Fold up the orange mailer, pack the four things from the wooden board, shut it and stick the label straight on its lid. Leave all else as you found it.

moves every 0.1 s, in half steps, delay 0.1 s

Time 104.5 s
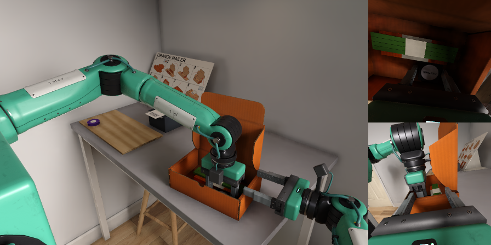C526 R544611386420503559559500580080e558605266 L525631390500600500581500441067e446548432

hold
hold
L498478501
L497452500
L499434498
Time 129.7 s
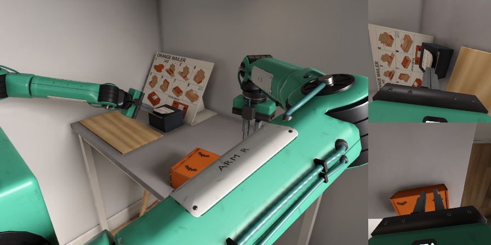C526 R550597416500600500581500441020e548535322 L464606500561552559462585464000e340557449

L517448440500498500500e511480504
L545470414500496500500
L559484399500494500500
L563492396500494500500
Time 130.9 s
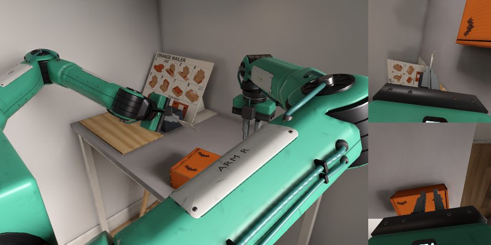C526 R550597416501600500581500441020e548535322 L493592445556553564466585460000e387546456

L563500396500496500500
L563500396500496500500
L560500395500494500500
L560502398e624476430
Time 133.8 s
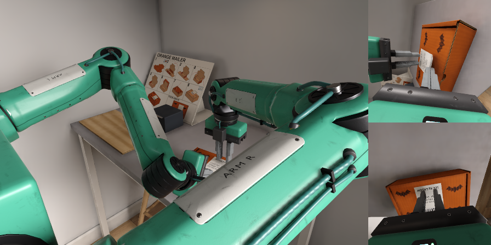C526 R529612410501600500581499441020e550537321 L517611394550552569469585458000e448542429

R499516498
R499514498
R499512498
hold
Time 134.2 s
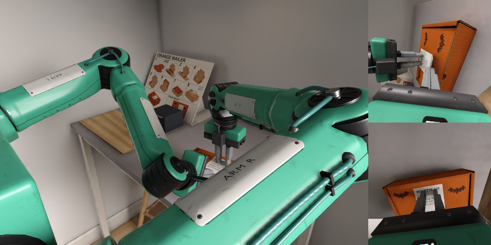C526 R529614409501600501580500441020e550539321 L517611394549552569469585458000e448542429

hold
hold
R499512498500502500500
hold
R499512498500500500500
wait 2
L499498498500500500510
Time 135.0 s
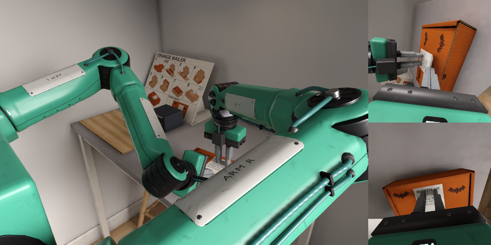C526 R529614409500600500580500440020e550539321 L517611394549552569469585458000e448542429

hold
hold
hold
L493494492e502488496
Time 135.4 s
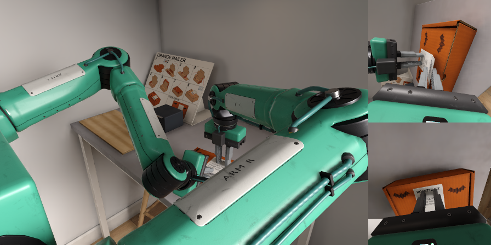C526 R529614409500600500580500440020e550539321 L517611394549552569469585458010e448542429

L486484483e505466485
L473472478500500500533e501454483
L455458478e489450491
R499506498 L439452497494500502540e462446514
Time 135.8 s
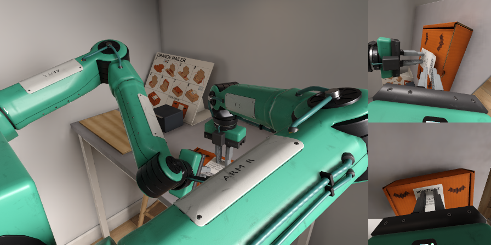C526 R529614409500600500580500440020e550539321 L514607391550552569469585458020e449536426

R497494500 L430452526485500510526e421452547
R486486483 L428458554477498517517e387468574
R464486455 L428464570474498519500e367480578
R463498450 L431468573473500521509e355490574
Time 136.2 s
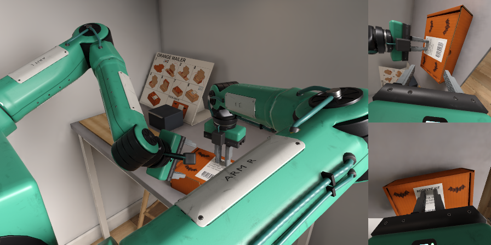C526 R528613408500600500580500440020e550538320 L500598396546562564463578450077e434526435

R481518472 L432468572473500521500e353500563
R495524494 L433470576473500521509e355506549
L435472577472500519500e361512535
L435472575472498519509
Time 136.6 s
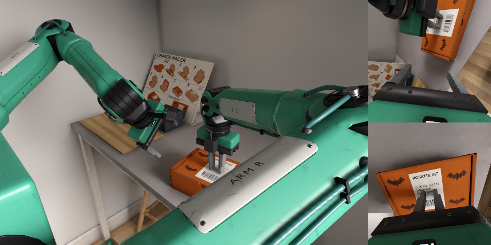C526 R523614402501600501580500440020e552537316 L485591412535580549453560436095e402525448

L435470575473498521500
L442474568474500519506
L455478555479500515500
L469484535488500510500
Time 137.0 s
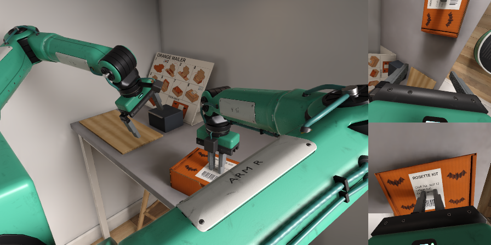C526 R523614402501600501580500440020e552537316 L471585428523592531446538425110e376529452

L486492515
hold
hold
hold
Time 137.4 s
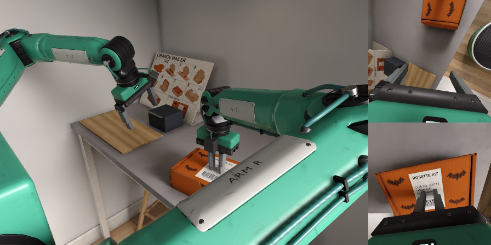C526 R523614402501600501580499440020e552537316 L467583433519595526444532424110e370531452

hold
R499504498
R499490498
R486484483
R467484455
